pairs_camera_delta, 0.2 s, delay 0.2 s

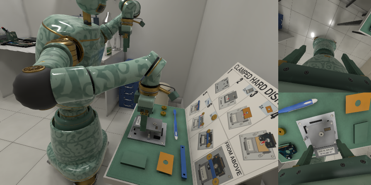R 22 105 537, -8 89 46, -21 43 -88, 69. L -74 -265 854, -7 88 47, -5 46 -89, 110. Base. Camera 397, 7 -88 -47

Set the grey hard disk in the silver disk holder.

R: position x=+4 y=-4 z=+9 rotation rx=+0.2 ry=+0.5 rz=+0.2 grip=-10 | L: position x=+0 y=+0 z=+0 | base forward=+0 left=+0 turn_left=+0.0
